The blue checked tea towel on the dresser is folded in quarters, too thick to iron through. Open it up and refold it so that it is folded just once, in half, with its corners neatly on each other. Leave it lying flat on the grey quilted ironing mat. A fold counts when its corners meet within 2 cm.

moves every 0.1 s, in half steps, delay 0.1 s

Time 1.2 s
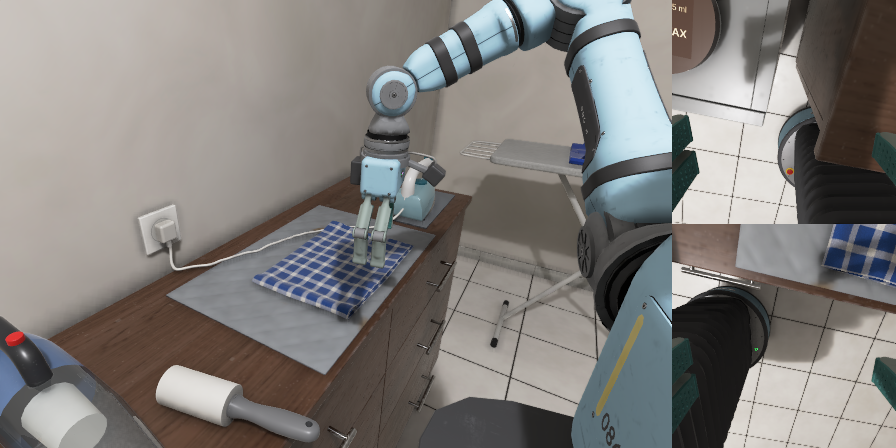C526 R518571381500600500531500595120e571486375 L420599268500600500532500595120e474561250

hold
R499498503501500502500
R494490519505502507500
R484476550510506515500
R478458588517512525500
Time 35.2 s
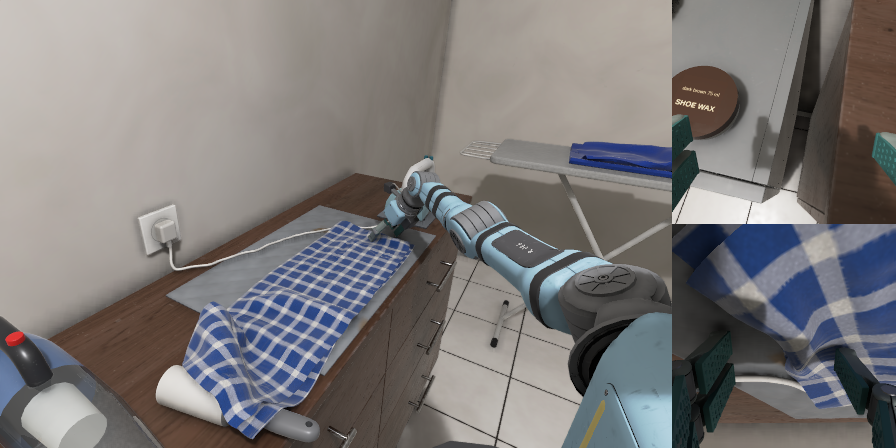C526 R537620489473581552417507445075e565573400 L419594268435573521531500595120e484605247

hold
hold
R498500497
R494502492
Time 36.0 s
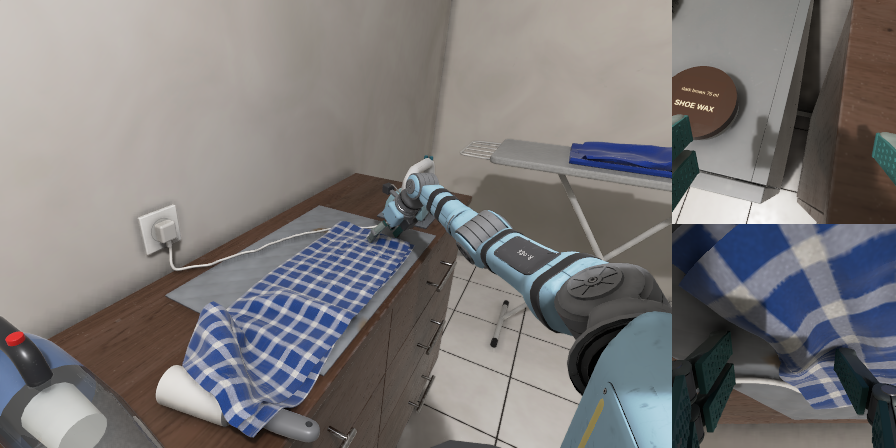C526 R536620487473581552417507445075e569578400 L419594268435573521531500595120e484605247

R484496487493500493500
R484496487493500493473
R488498489495502493500
R485498489495502493490
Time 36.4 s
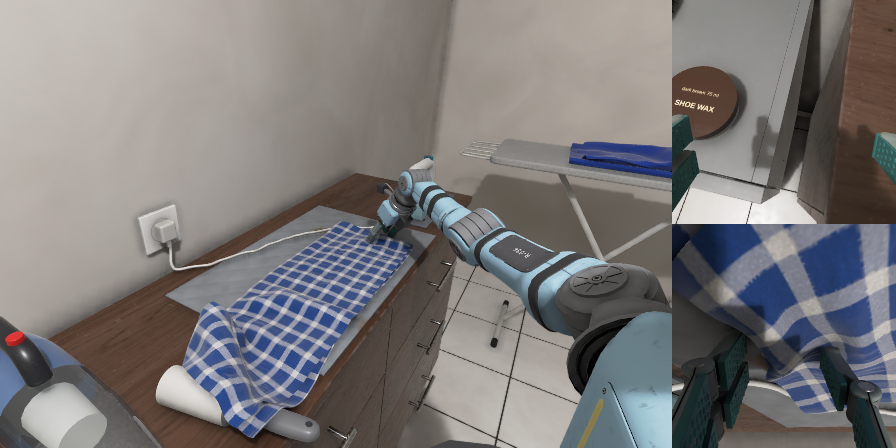C526 R533619485477585548417508445047e564576400 L419595268435573521531500595120e484605247

R486498490499502491490
R486498490500504493490
hold
hold
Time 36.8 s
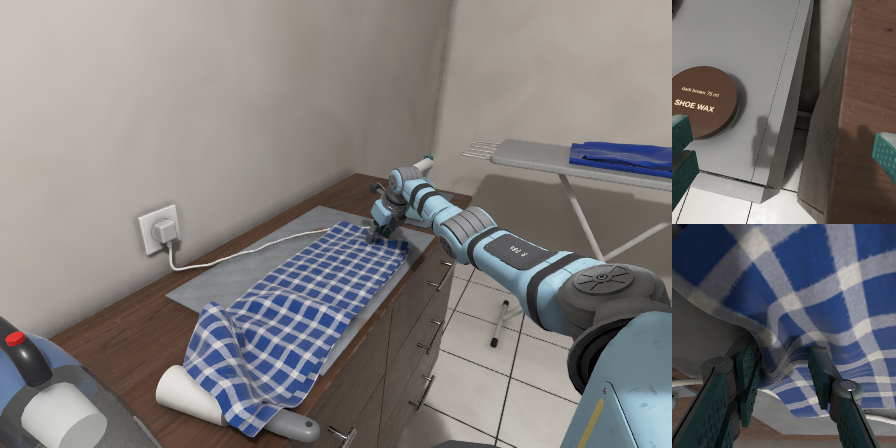C526 R530619483482586547416512447034e560576399 L419594268435573521531500595120e484605247

R502498499500500500503
R502498499500500500490
hold
hold
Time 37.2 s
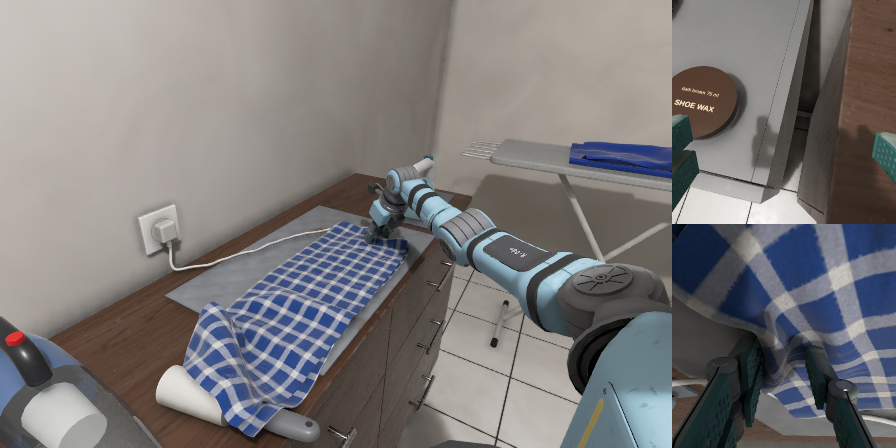C526 R530619482483586547416512447030e560576399 L419594268435573521531500595120e484605247

hold
R500498500500500500480
hold
hold
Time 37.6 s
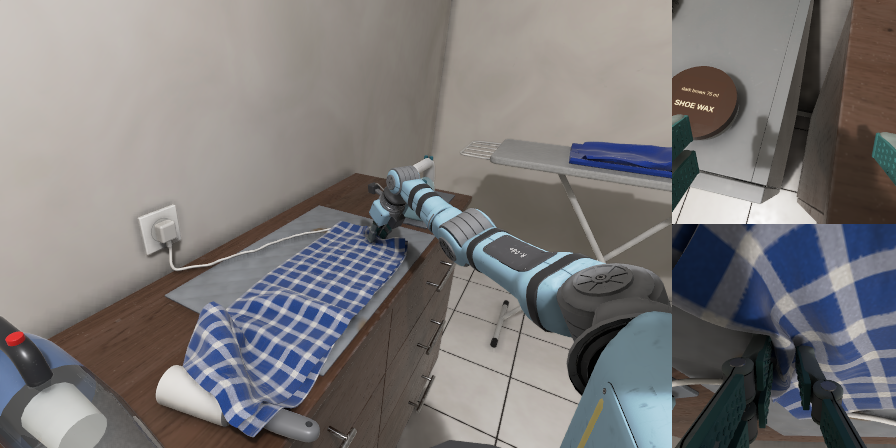C526 R530619482483587547416512447012e560576399 L419594268435573521531500595120e484605247

hold
hold
hold
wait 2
R501494502499496503500
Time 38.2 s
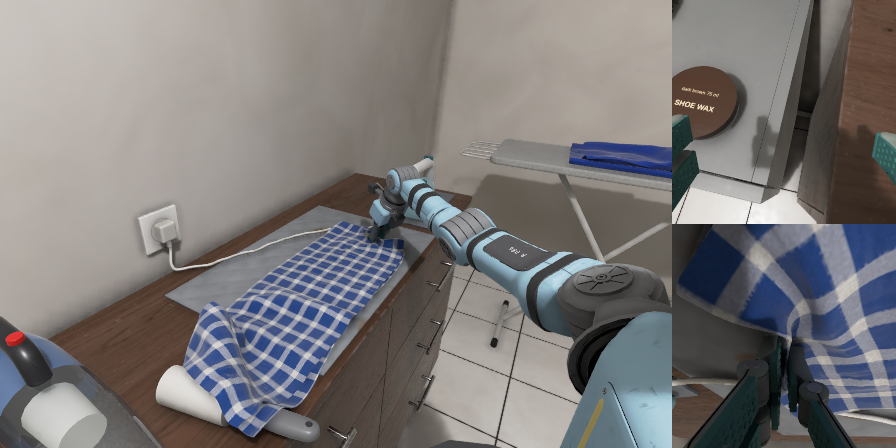C526 R530619482483587547416512447003e560576399 L419594268435573521531500595120e484605247

R502488503499494506500
R502486503498494508500
R504486502498494511500
R504488502498494508500
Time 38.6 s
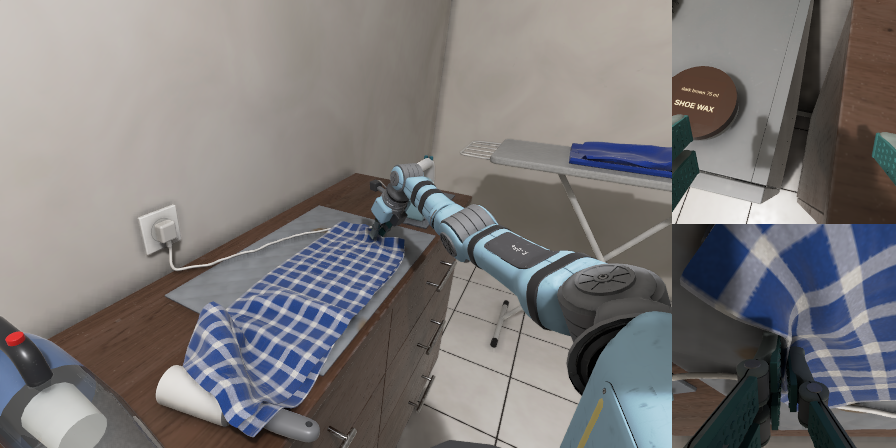C526 R530617483479586546417509444003e561574400 L419594268435573521531500595120e484605247

R504492502499496506500
R500496500
R499498498498498501500
hold
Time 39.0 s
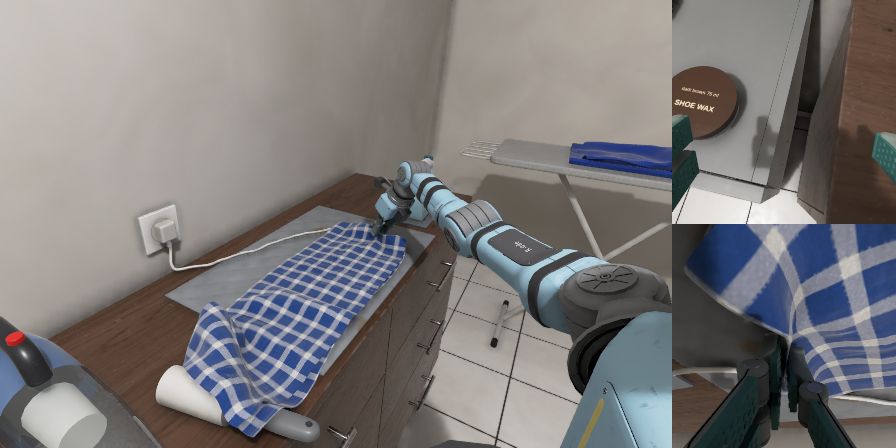C526 R531615483474586545419505442003e562572400 L419594268435573521531500595120e484605247

hold
hold
R506496508506500498500
R511492519514498495500
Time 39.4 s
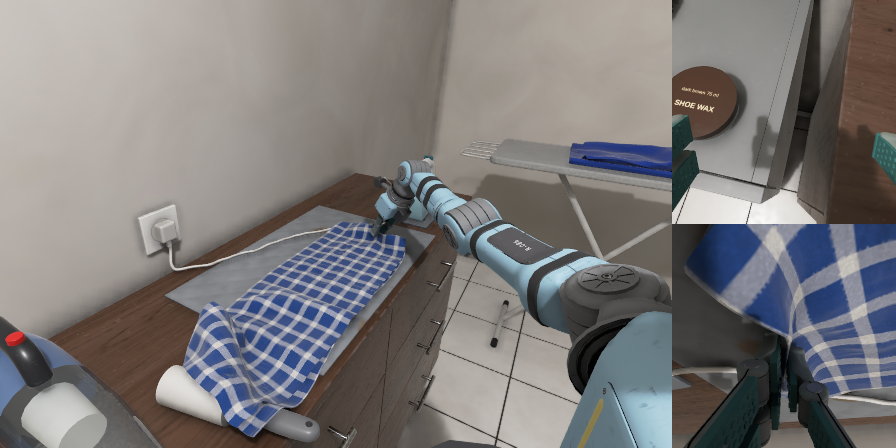C526 R531615483473586544419505441003e562571400 L419594268435573521531500595120e484605247

R515490529520496494500
R518490534526494492500
R522494538526494489500
R522496543527494486500
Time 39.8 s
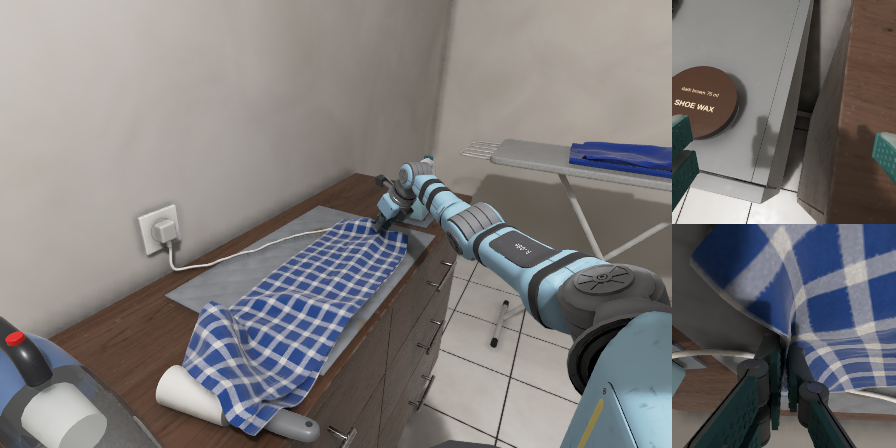C526 R534614488476581554421516441003e565574400 L419595268435573521531500595120e484605247

R521498544527496486500
R519498545527498486500
R517498539524498488500
R514500531522498490500
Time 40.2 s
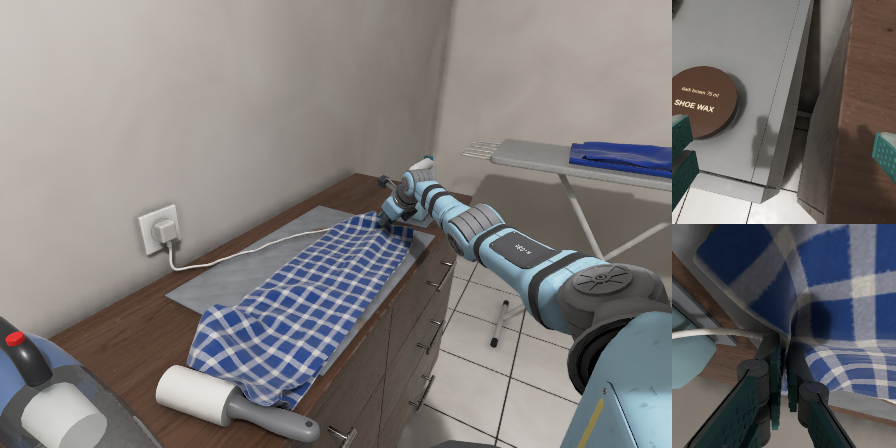C526 R538613497481572567426533442003e564573400 L419594268435573521531500595120e484605247

R510500522516498491500e492486498
R507500514511500495500e492486498
R502500506505500497500
R499498503503500498500
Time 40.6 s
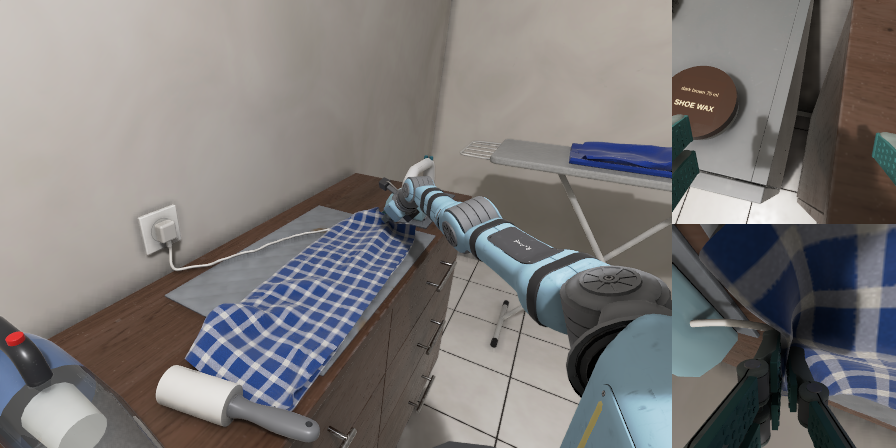C526 R541613502483565574429544445003e561570400 L419595268435573521531500595120e484605247

hold
hold
hold
hold
R502498499500500500532
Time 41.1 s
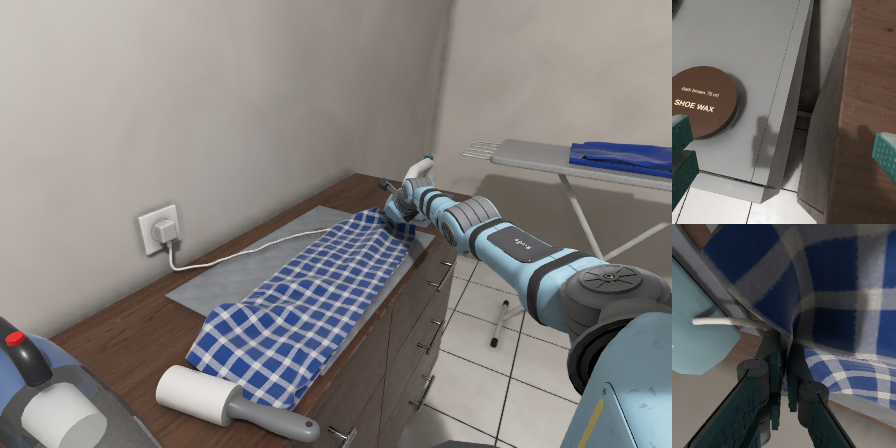C526 R540613502484564575429545446003e561570400 L419594268435573521531500595120e484605247

hold
R500498500
R500496500
R500486500e507510500
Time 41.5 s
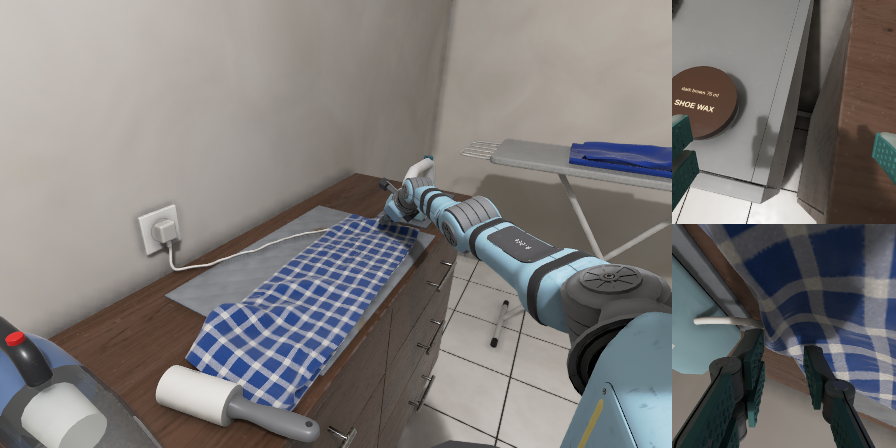C526 R541613502484564575429545446036e561570400 L419594268435573521531500595120e484605247

R502474499501502502500e516522501
R501464497502502503500e532532500
R497456492503502505500
R491444487498500508500
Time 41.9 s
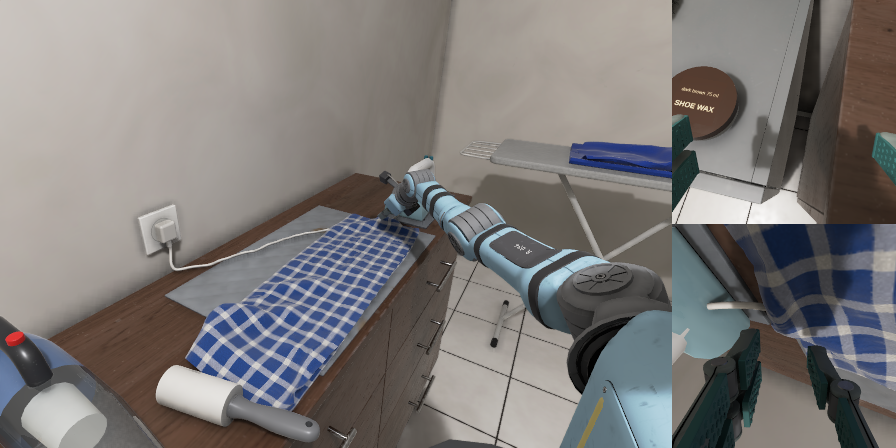C526 R541607502484563576428545448035e565574400 L419595268435573521531500595120e485605247

R486430480490502514525
R486426476483502517500
R483426475480502516500
R483430475480502516500
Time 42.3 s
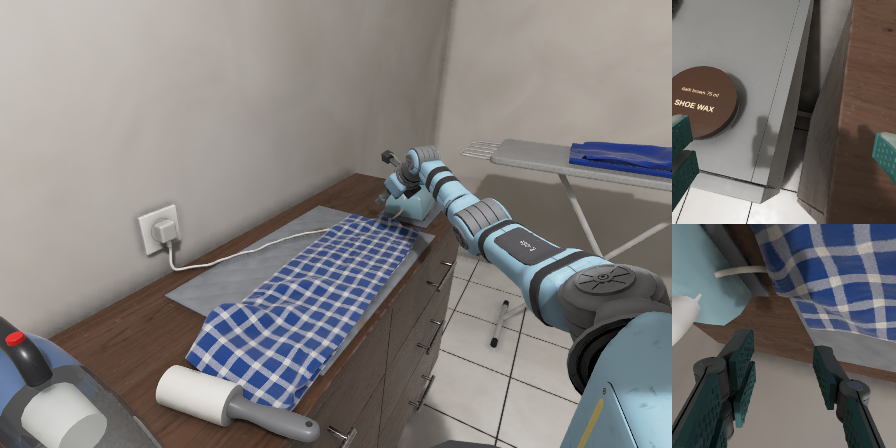C526 R538593498479567571423534446052e567571401 L419594268435573521531500595120e484605247

R483434475481502515500
R487452482486502512500
R492470488490500507500
R495484493
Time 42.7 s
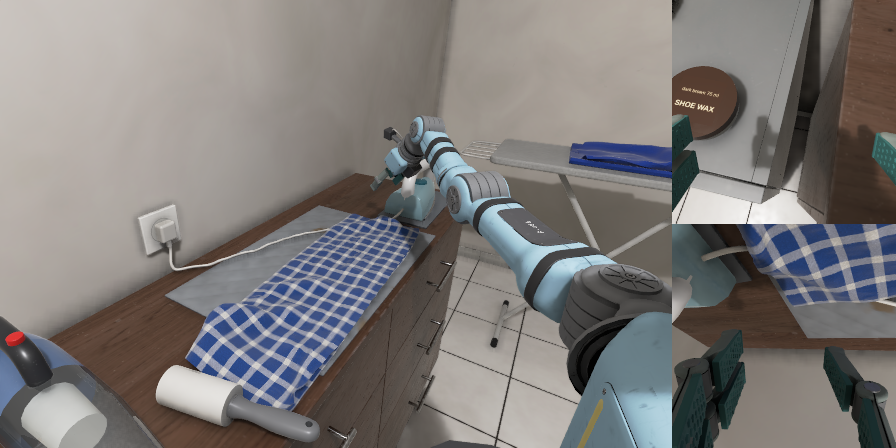C526 R535582494473573563420519444060e562557400 L419595268435573521531500595120e484605247

R497488495498500501500e501462497
Re501474497
hold
hold
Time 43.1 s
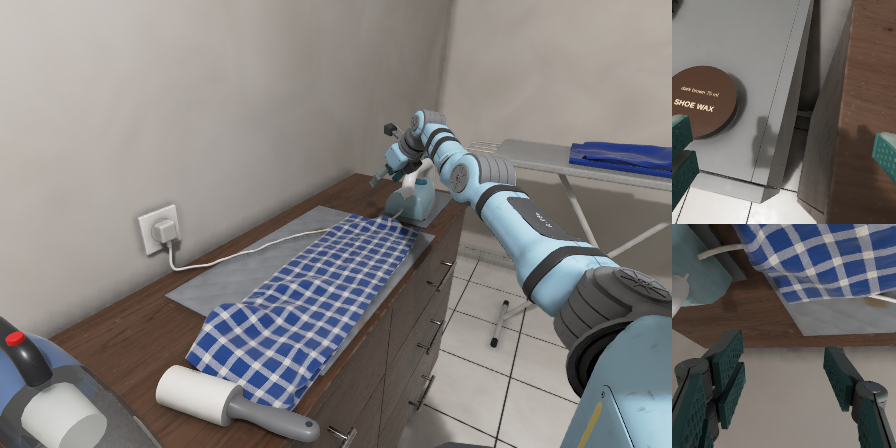C526 R535580493472573562420518443060e562549399 L419595268435573521531500595120e484605247

hold
R481500484495490493540
R462500463491478487500e477502499
R440500442486468480500e467506494
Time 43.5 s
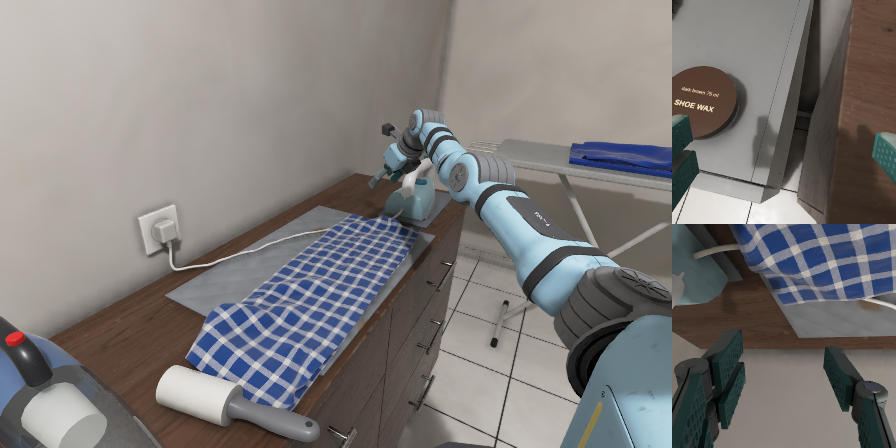C526 R532580491472575560423519439063e561549399 L419594268435573521531500595120e484605247

R427502426486460476500e461494493
R420504419485456474500e456488482
R419502418487454475500e456484482
R419502418488454476500e452488477
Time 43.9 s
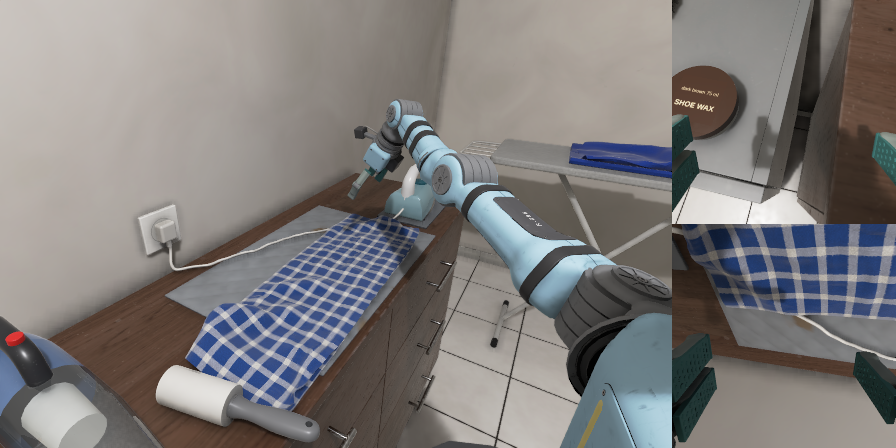C526 R517580477471585544446524419100e553549397 L419594268435573521531500595120e484605247

R420506417491456477500e452490480
R420504417492456478500e448492478
R420504417494456477500e450492469
R420502417495456479500
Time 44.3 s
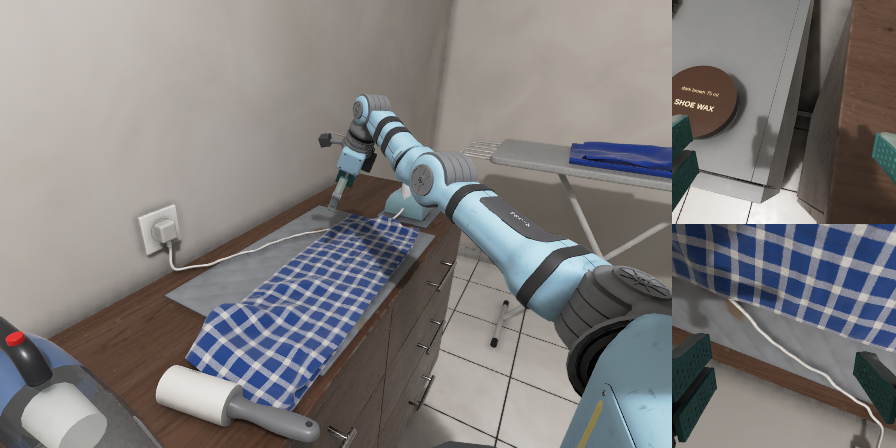C526 R501581461474591531478526406100e543547393 L419594268435573521531500595120e484605247

R424506414496458481500
R429506415497458482500
R430508412497454485500
R433510410495452486500
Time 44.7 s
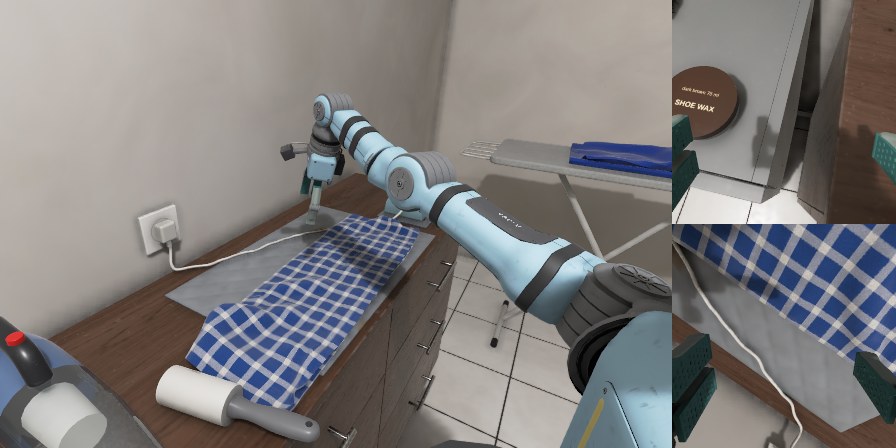C526 R485582444480595523511526404100e532545386 L419594268435573521531500595120e485605247

R435510409494452487500
R437510410496454488500
R440508413499456491500
R457506438501468497500
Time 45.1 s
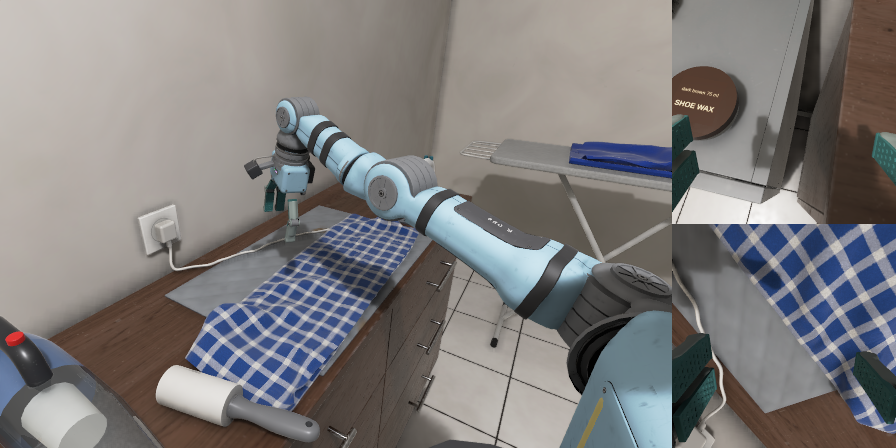C526 R471584426483597515544521413100e524546379 L419594268435573521531500595120e485605247

R473506458504480502500
R475510457504478502500
R463512440503470501500
R449510423503462498500
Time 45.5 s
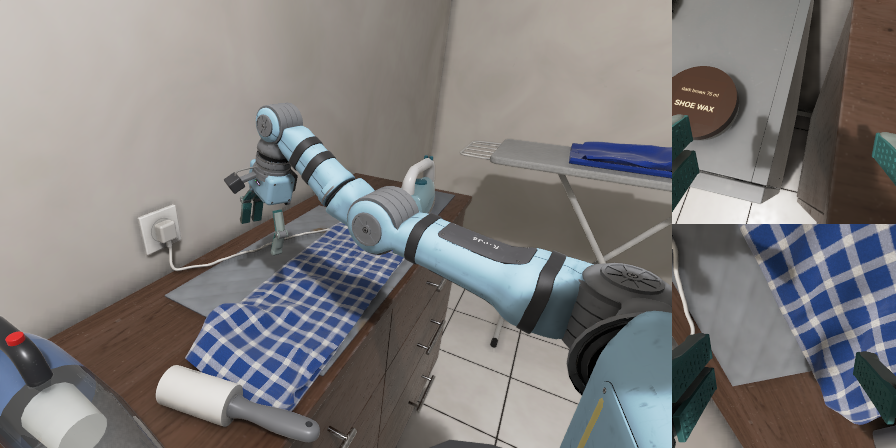C526 R464586415480597514560524423100e518557375 L419594269435573521531500595120e485605247

R441510412506458498500
R440514406508454497500
R444518405507454495500
R450520403507454495500
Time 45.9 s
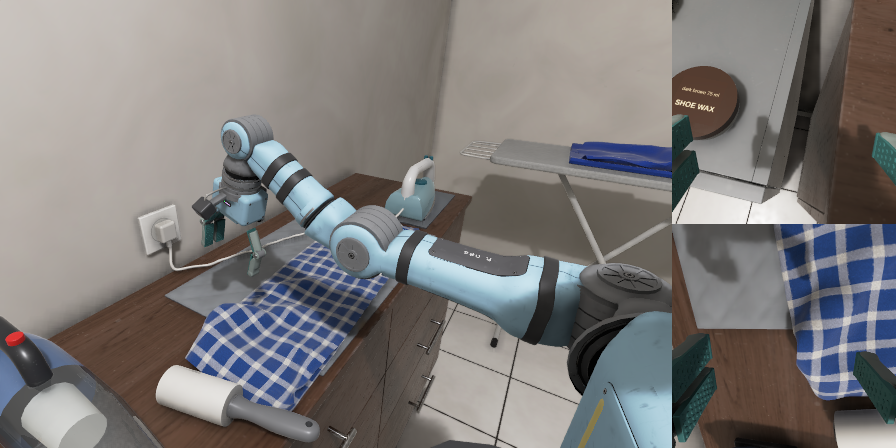C526 R452588397478597513580526446100e512561366 L419595268435573521531500595120e485605247

R457522403507456495500
R459524399509454499500
R462524402511456502500
R466522416511462505500
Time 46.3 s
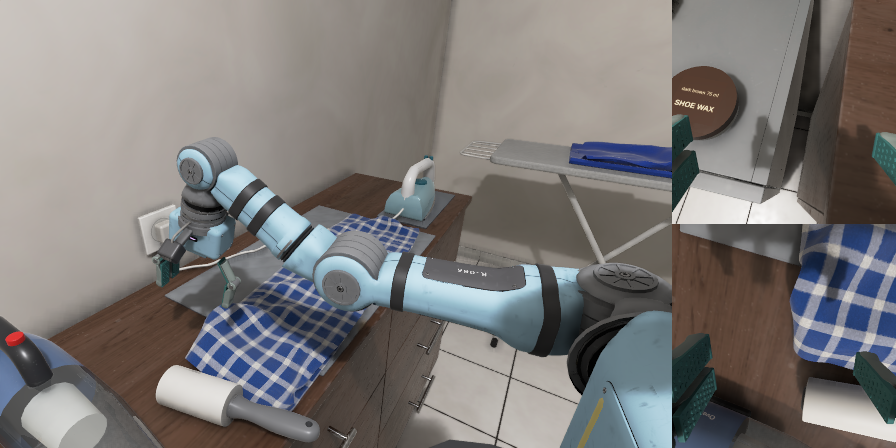C526 R443593377476596512594526477100e506566354 L419594268435573521531500595120e485605247

R474520431510468510500
R483514454508478512500
R488510469505486511500
R494504485502492506500
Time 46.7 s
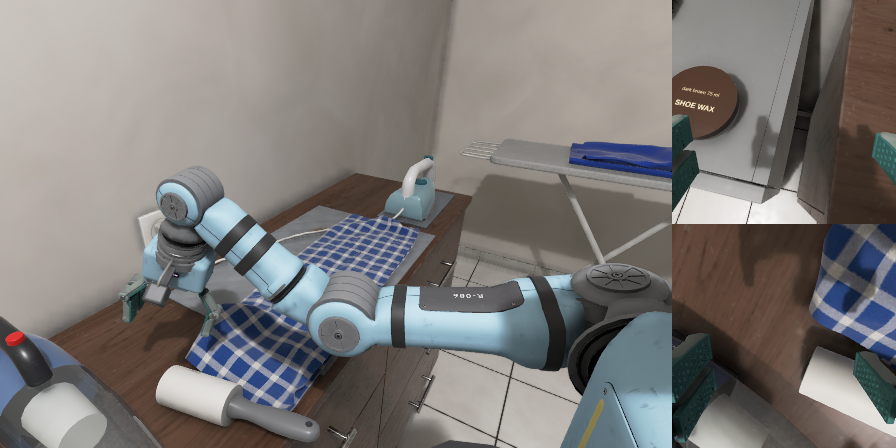C526 R438596364468594514594533499100e504575345 L419595268435573521531500595120e485605247

hold
R501500502500500500500
R501500502
hold
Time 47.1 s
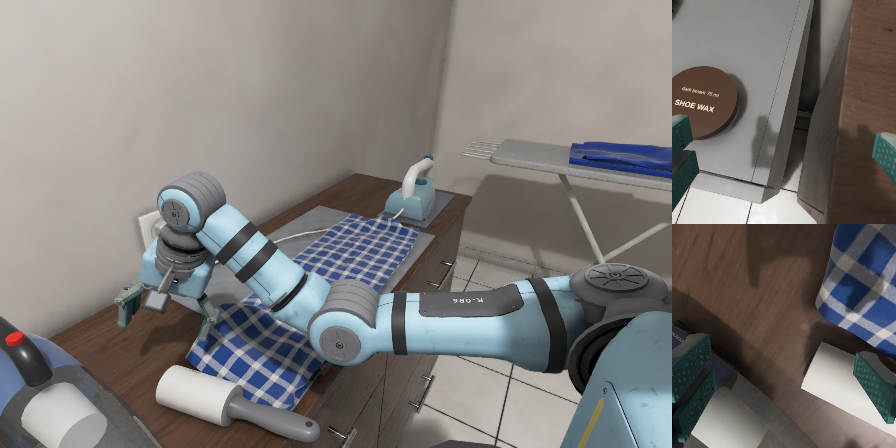C526 R437597363466593513594534501100e504578343 L419594268435573521531500595120e485605247

R501500502500502500460
R505506507496506498460
R509516516493510493460
R512524524490516490460
R513528530488520486475
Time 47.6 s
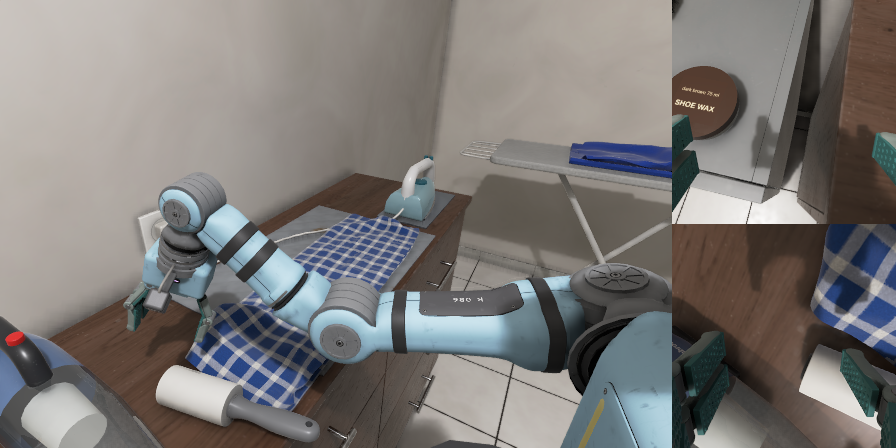C526 R438598364468594512595532496074e505577345 L419594268435573521531500595120e485605247

R516530533485522486500
R516534533485522486500
R512542528490518490500
R509550520494514492500
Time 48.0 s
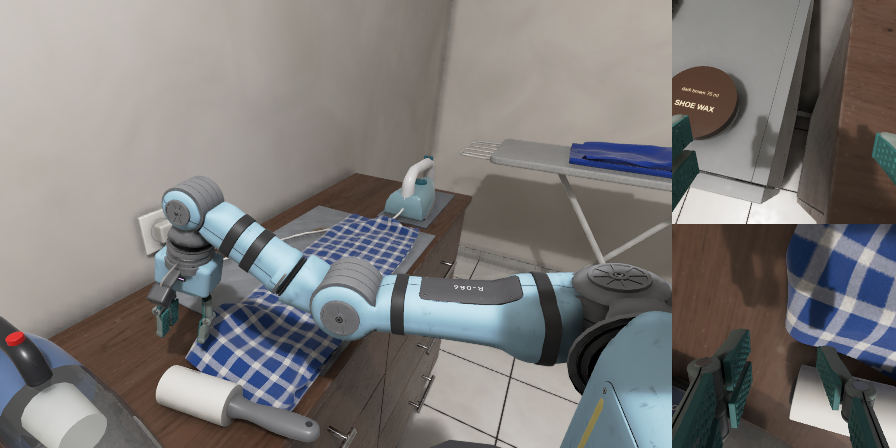C526 R441605370480598507596521480050e505573350 L419594268435573521531500595120e485605247

R505550511
R502544503
R501534502
R500522500
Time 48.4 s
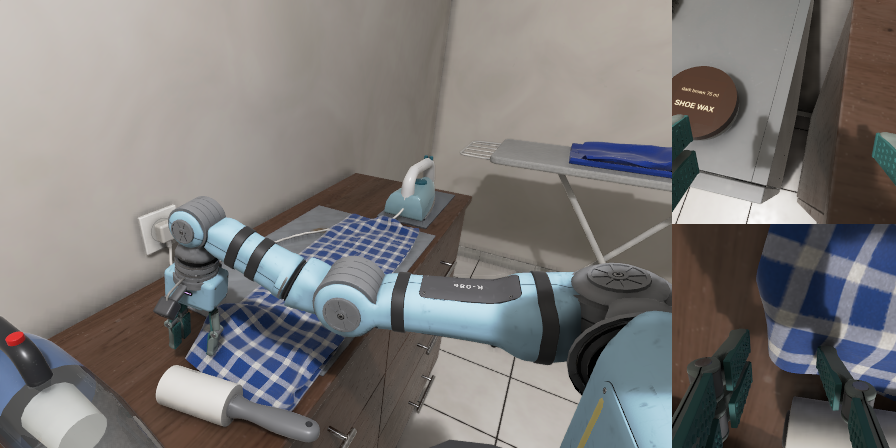C526 R442615373484599505595517473050e506575352 L419595268435573521531500595120e485605247

R500512500
hold
hold
R500498500498500501460
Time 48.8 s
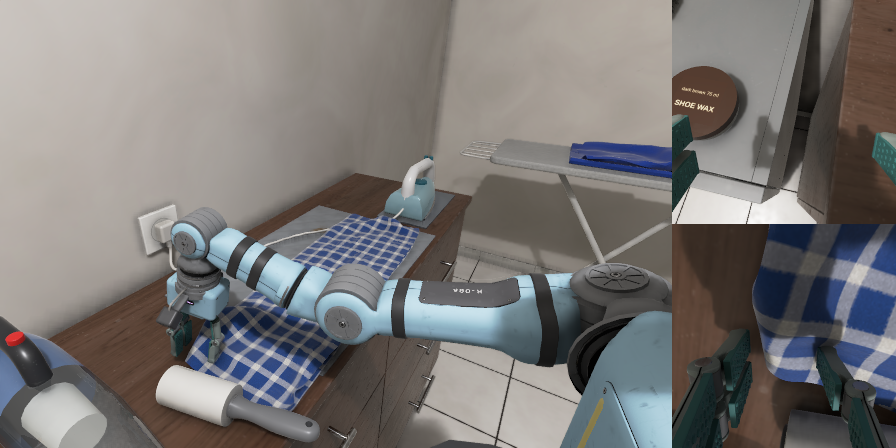C526 R442618373484598506595517473050e507577351 L419594268435573521531500595120e485605247

R500500500500500500460
R501500502500500500460
R500500500500500500466
hold
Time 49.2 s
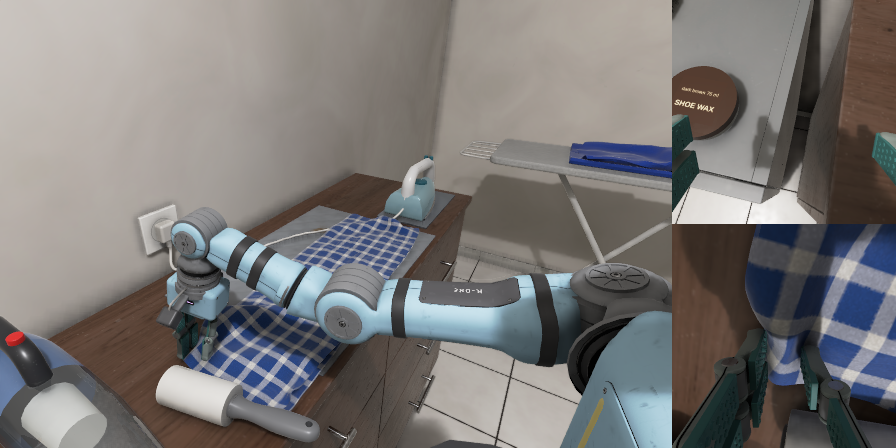C526 R442618373483598505595517473015e507577352 L419594268435573521531500595120e485605247

hold
hold
hold
R502496499501500504500
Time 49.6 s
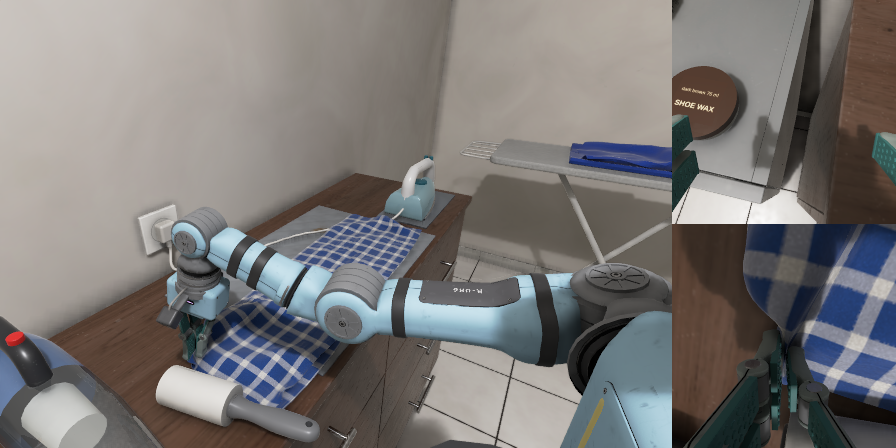C526 R442618373483598505595517473003e507577352 L419594268435573521531500595120e485605247

R503492498502500510500
R505490497504502517500
R505486494506504523500
R505484494508504529500
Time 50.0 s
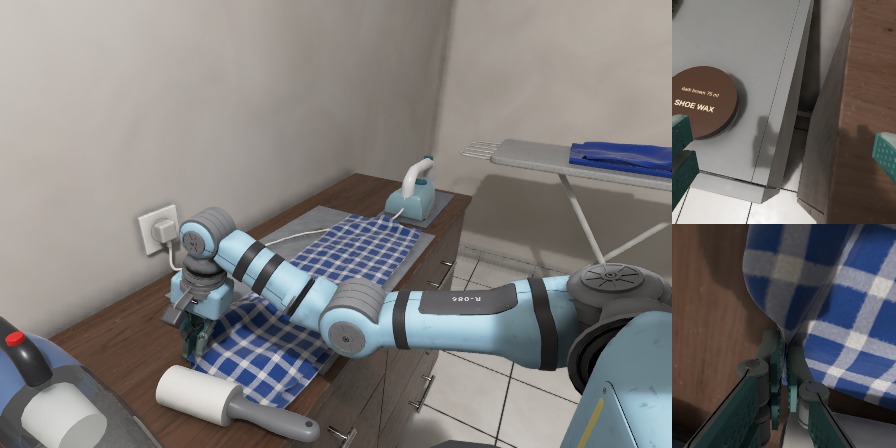C526 R442617373476597507593525473003e509585351 L419595268435573521531500595120e485605247

R506482491510504532500
R505486489508504533500
R502488489509504535500
R500492490507504534500
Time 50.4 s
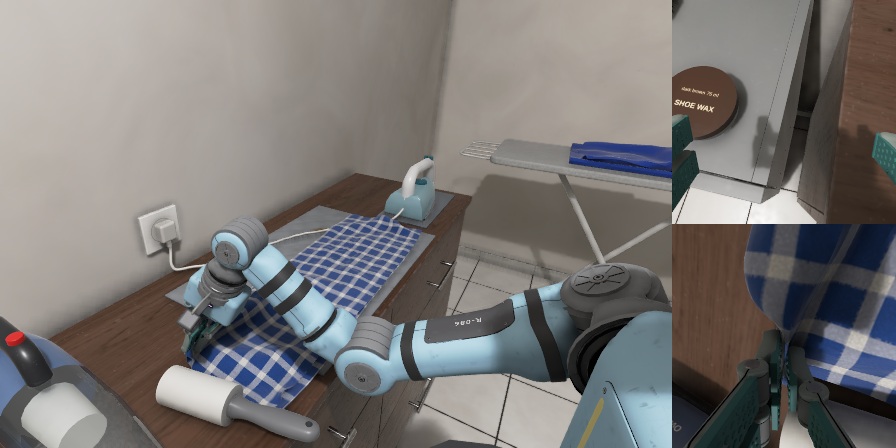C526 R444613371455588514584547473003e514599348 L419594268435573521531500595120e484605247

R499494488507504534500
R500494490507502531500
R499496491507502527500
R498498494504502519500
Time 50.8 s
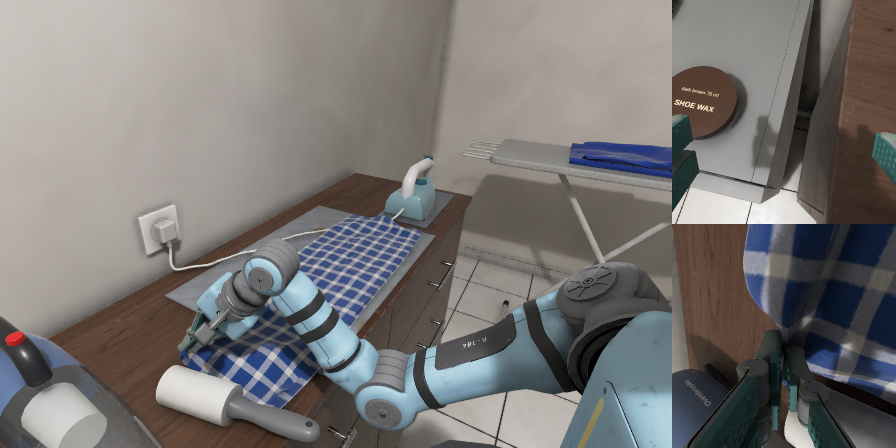C526 R444612369436574520570567474003e521610344 L419594268435573521531500595120e485605247

R499498496502502513500
hold
hold
hold
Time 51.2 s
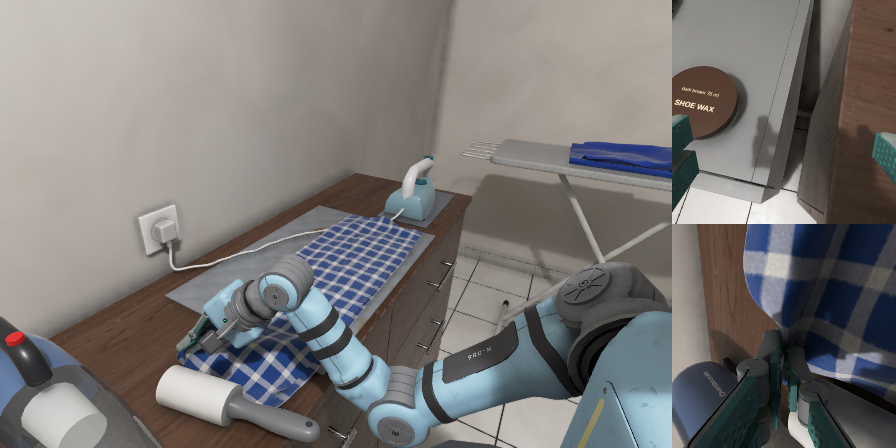C526 R444611368429567522562574475003e525614342 L419594268435573521531500595120e485605247

hold
hold
R507488500503500508500
R516478501505500514500
R521470502504500517500
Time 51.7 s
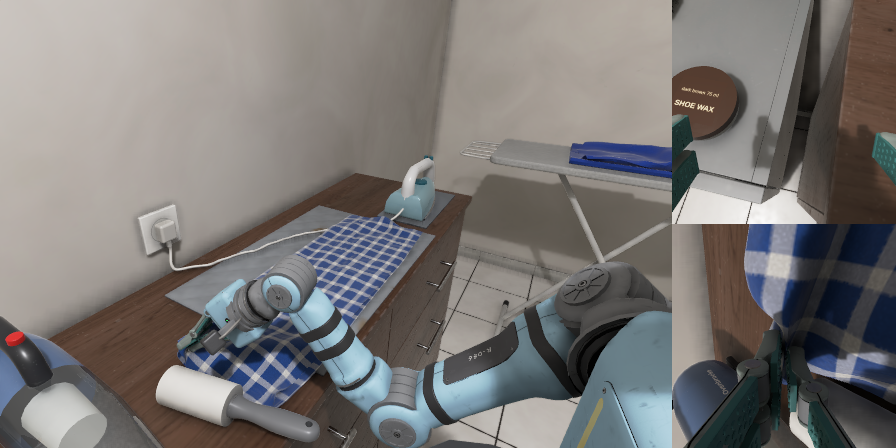C526 R444610368427565523560576476003e525615342 L419595268435573521531500595120e485605247

R521470502504502517500
R518474502505502514500
R513482501505500511500
R506490501
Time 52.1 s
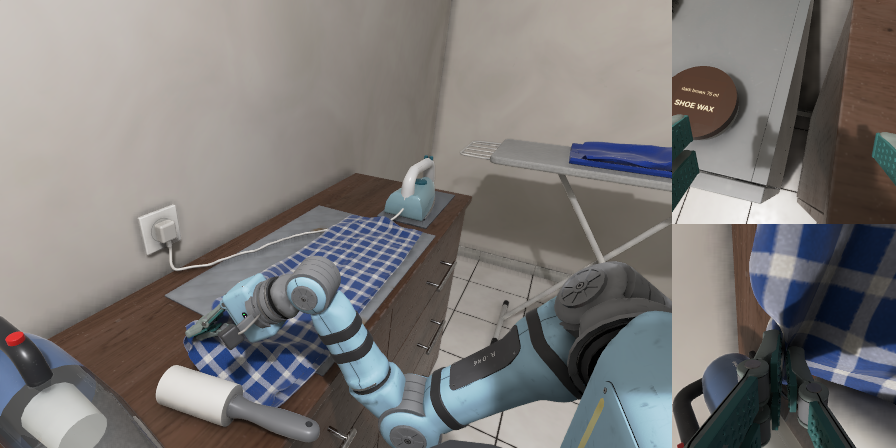C526 R449604369421556525552583478003e529618342 L419594268435573521531500595120e485605247

hold
hold
hold
L500496507498506501500
L497492517496514501500
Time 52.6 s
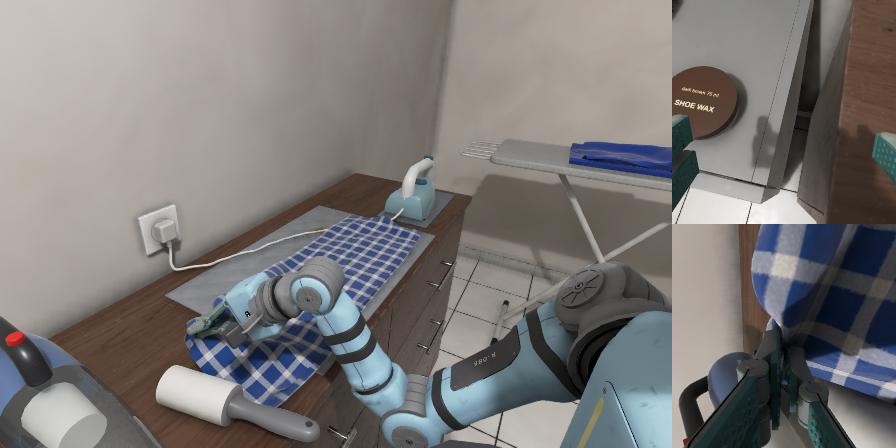C526 R449603369420555526550584479003e530619342 L419594268435573521531500595120e485605247

L497488527493524500500
L497484534493532500500
L497482538492534503500
L499482537493534505500
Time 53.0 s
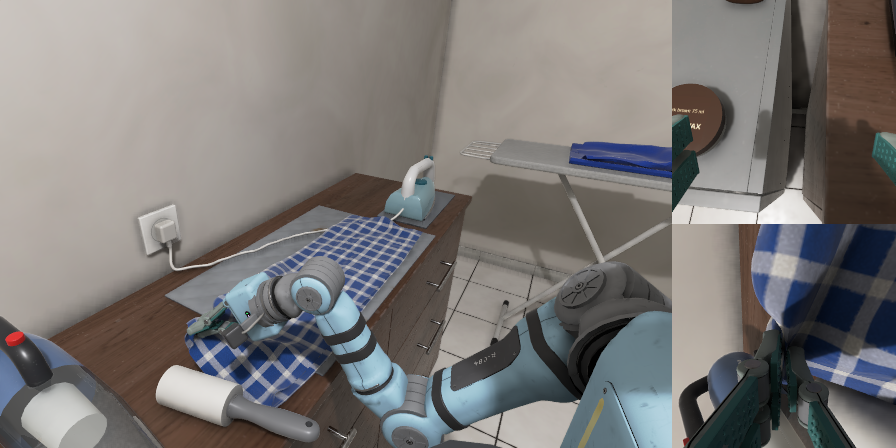C526 R449603369420555526550584479003e530619342 L418592274439574528546504589120e483601248

L501480536493536505500
L501480536493536505500
L502478535493534505500
L504478534496534505500
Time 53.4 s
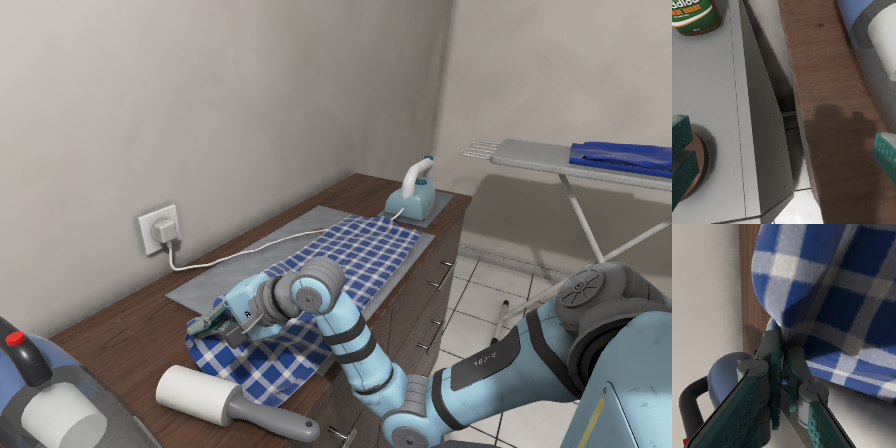C526 R449603369420555526550584479003e530619342 L418589281445574538566511574120e480597249

L507478534496534505500
L507476534497534507500
L508476533497534507500
L508476533498534508500
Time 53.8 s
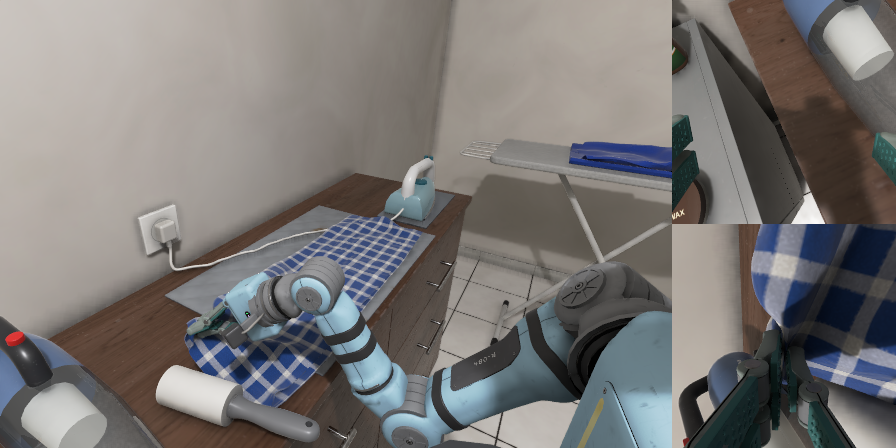C526 R449603369420555526550584479003e530619342 L419584289453574548582516556120e478591250

L510474532498534508500
L512474531498534508500
L513474530498532508500
L515472529501532509500
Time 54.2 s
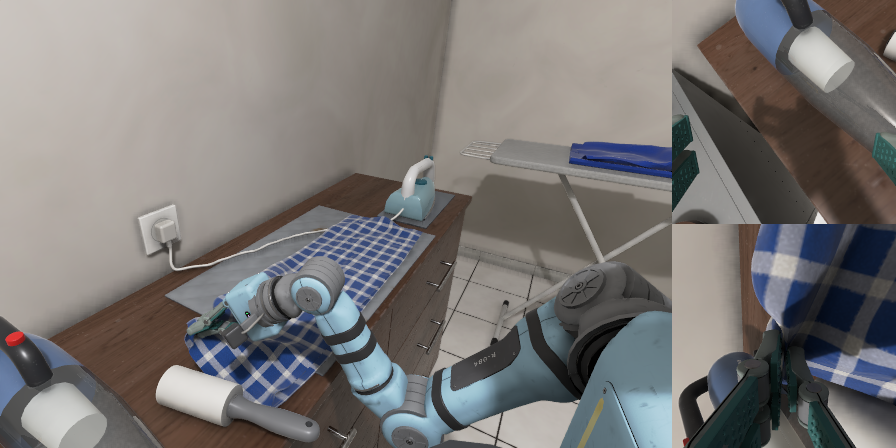C526 R449603369420555526550584479003e530619342 L421579295462573557592522534120e476586251

L515472529501534509500
L515470526502534510500
L517470525502532510500
L517470525502530510500
